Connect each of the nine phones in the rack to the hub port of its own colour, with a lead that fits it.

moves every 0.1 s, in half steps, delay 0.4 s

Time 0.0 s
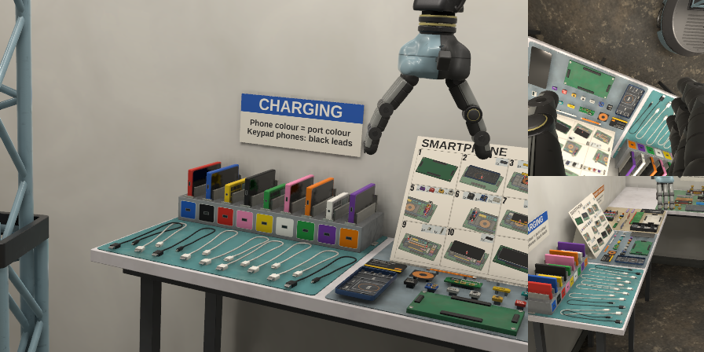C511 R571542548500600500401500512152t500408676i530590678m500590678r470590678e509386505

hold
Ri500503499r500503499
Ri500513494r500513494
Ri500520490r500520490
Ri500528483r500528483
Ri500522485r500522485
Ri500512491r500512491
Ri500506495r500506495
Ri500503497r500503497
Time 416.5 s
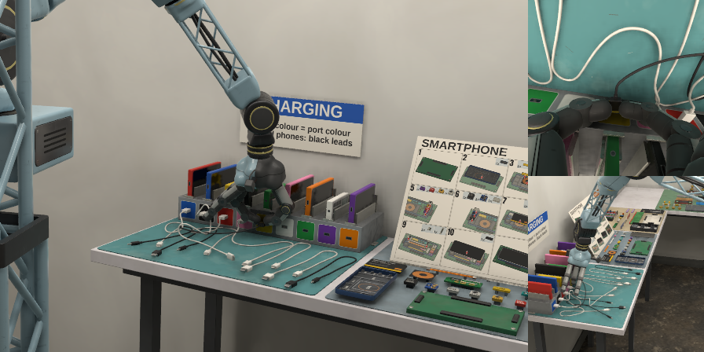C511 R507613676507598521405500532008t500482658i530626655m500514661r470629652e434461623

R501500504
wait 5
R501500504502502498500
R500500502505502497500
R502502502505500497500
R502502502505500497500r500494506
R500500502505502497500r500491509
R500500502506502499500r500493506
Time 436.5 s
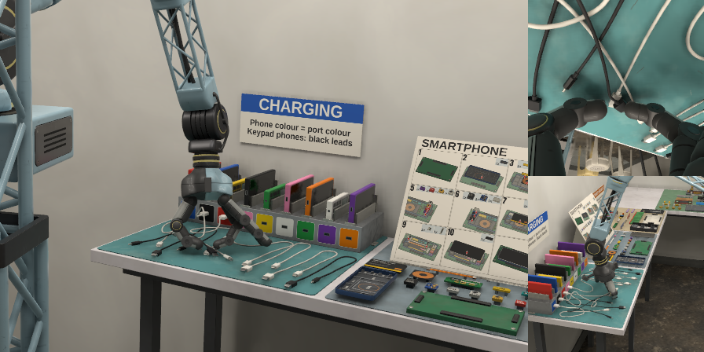C511 R478619637508596474599495512021t500477657i530625657m500521660r470625657e439450615

hold
hold
hold
hold
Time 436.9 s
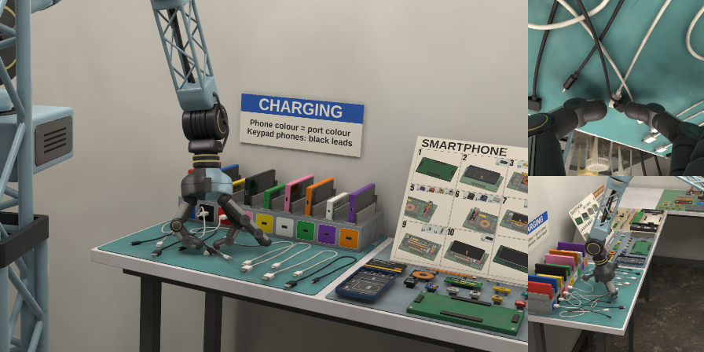C511 R478619637508596474599495512021t500477657i530625657m500521660r470625657e439450615

R500496500
R502492500
R504490499505490505500e525484481
R505492497508478511500e544480468
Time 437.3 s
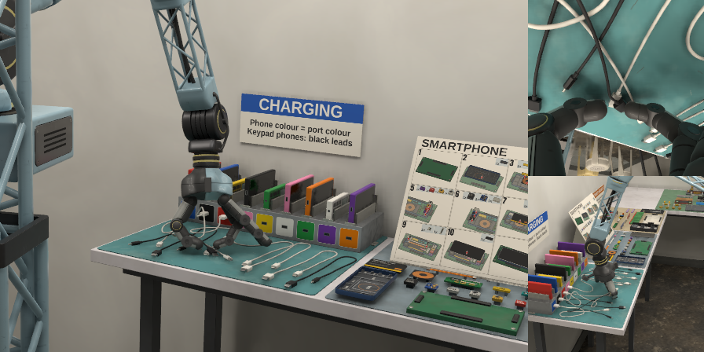C511 R478619637508596474599495512021t500477657i530625657m500521660r470625657e439450615

R507494494509470514500e555482462
R506496499512464516500e563484458
R506498499514462516500
R505500497515464513500
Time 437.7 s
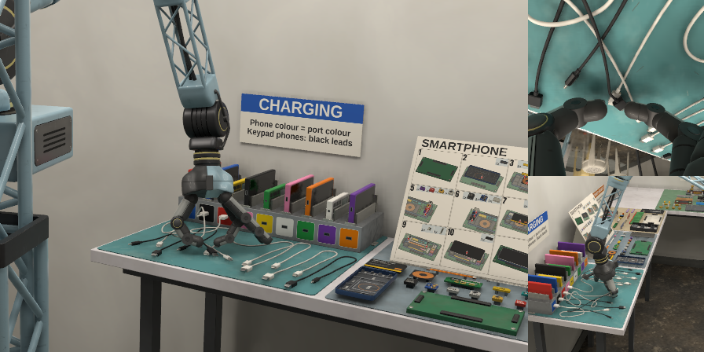C511 R479617637506597478598498520021t500477657i530625657m500521660r470625657e444447612

R504502497515466513500
R504502499513470512500
R504504497510478508500
R502504500507486505500
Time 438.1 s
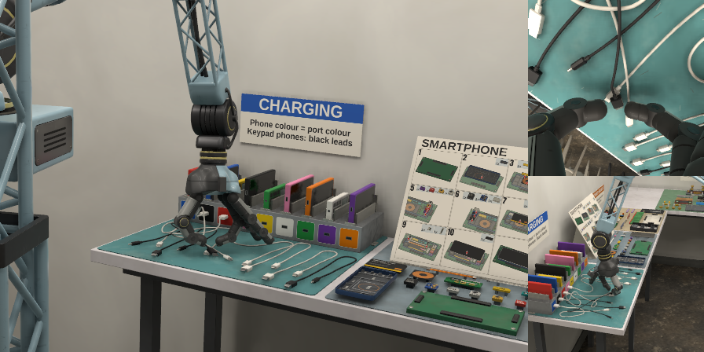C511 R480617637501599488589505546021t500477657i530625657m500521660r470625657e456444603

R500502500
hold
hold
R500504498
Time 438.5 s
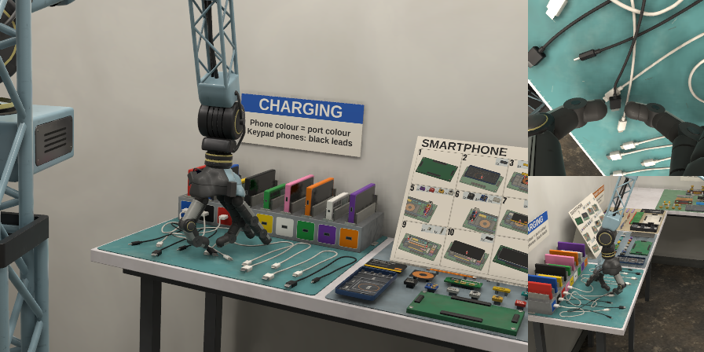C511 R480618637497600495579506562021t500477657i530625657m500521660r470625657e465444596

R500506498
R500508500
R500508500
R500508500
R500508500
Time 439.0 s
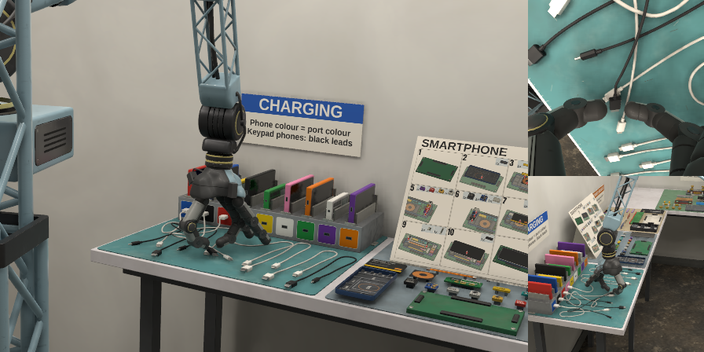C511 R480618636497600495578506562021t500477657i530625657m500521660r470625657e466444596

R500506500
R500504500
Rt500500501
hold
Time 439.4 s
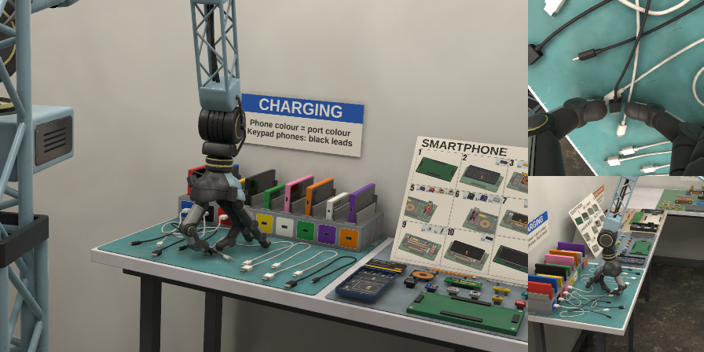C511 R480620636497600495578506562021t500477657i530625657m500521660r470625657e466446597

hold
hold
Rt500500502
hold
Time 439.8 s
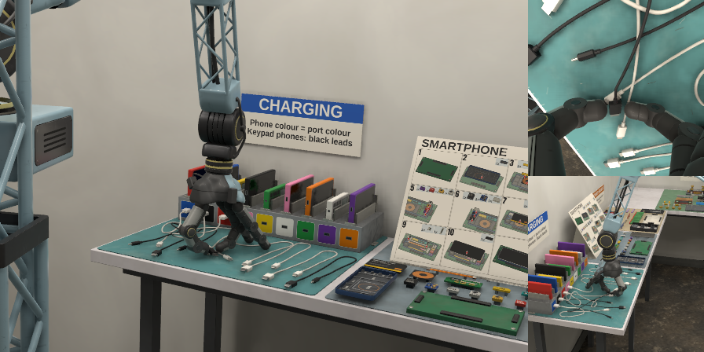C511 R480621636496600495578506562020t500477657i530625657m500521660r470625657e466446597

hold
Rt500500502
hold
hold
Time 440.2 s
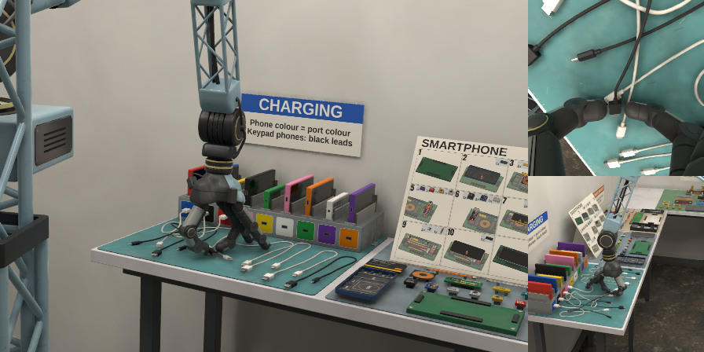C511 R480621636496600495578506562020t500477657i530625657m500521660r470625657e466446597

hold
R500504502
hold
hold
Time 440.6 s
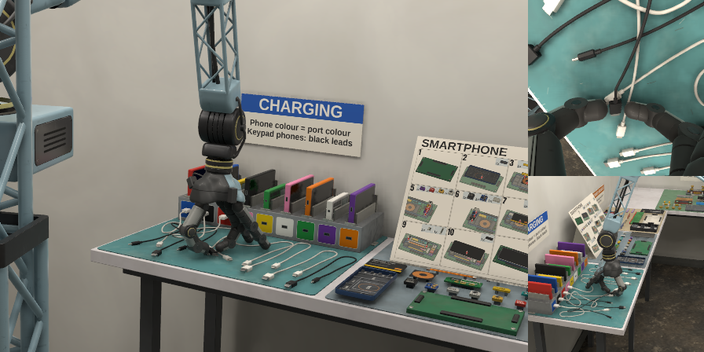C511 R480620636496600495578506562020t500478658i530625657m500521660r470625657e466446597

hold
hold
Rt500499502
hold
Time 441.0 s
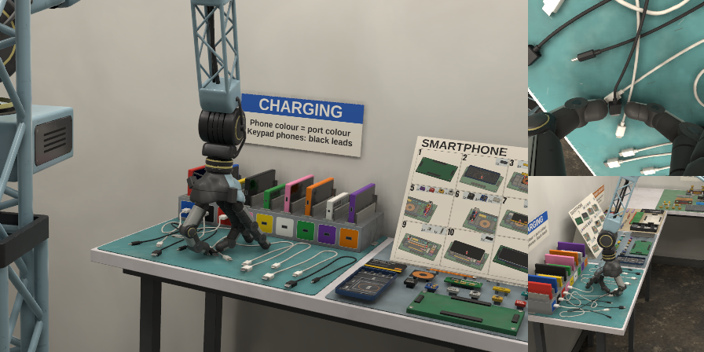C511 R480620637496600495578506562020t500478658i530625657m500521660r470625657e466446597

Rt500498502
hold
Rt500501501m500498500
Rt500504500m500495500
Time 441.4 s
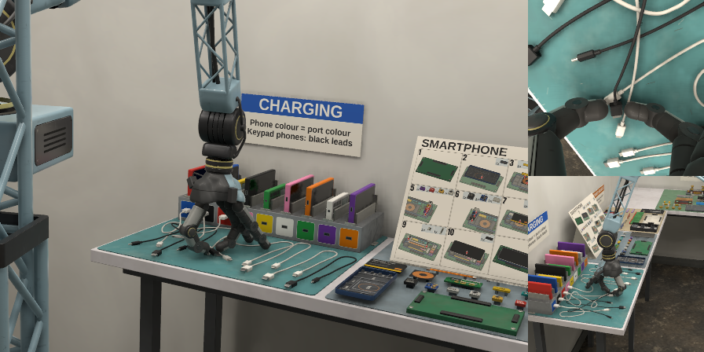C511 R480620637496600495578506562019t500478658i530625657m500521660r470625657e466446597

R498506500
Rm500495500
Rt500502501m500499500
Rt500499501i500499501m500497499r500499501
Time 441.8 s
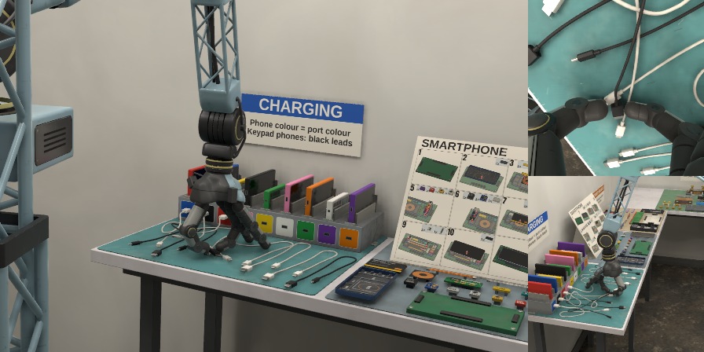C511 R480620637496600495578506562018t500479658i530625657m500520660r470625657e466446597

Rt500501500i500495504m500494497r500496503
Ri500493506r500494505
Ri500493506r500494505
Ri500493506r500492506
